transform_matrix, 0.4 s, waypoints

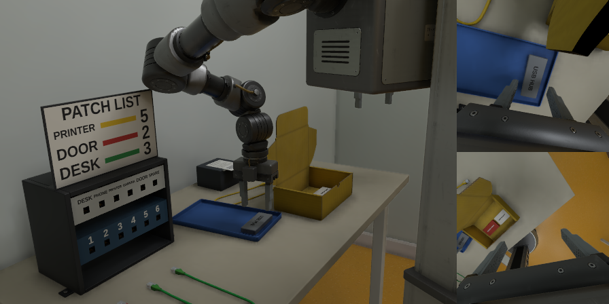R 458 -305 290, 0 0 -100, 0 -100 0, 110. L 401 142 69, 0 0 -100, -81 -59 0, 59. Base. Camera -513 625 501, 88 -39 -27, -42 -91 -4
right matrix: 1.000 0.000 0.000 0.458 0.000 -1.000 0.000 -0.305 0.000 0.000 -1.000 0.290; gripper: 0.110
left matrix: 0.592 -0.806 -0.005 0.401 -0.806 -0.592 0.000 0.142 -0.003 0.004 -1.000 0.069; gripper: 0.059
base: 0.000 0.000 0.000

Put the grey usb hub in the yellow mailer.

left matrix: 0.585 -0.811 -0.005 0.402 -0.811 -0.585 0.000 0.142 -0.003 0.004 -1.000 0.021; gripper: 0.053
